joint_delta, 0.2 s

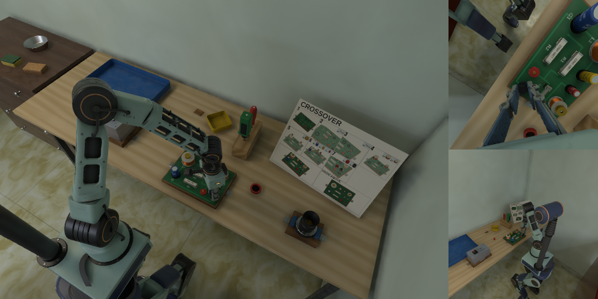R joints -13 27 -51 123 31 43 162, 366 -196 53, 0 0 -100, 64 77 0, 22. Torso joints 281. Base. Camera -67 -461 1010, 54 27 -80, 46 -89 1

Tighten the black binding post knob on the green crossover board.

R495501498502498495504510
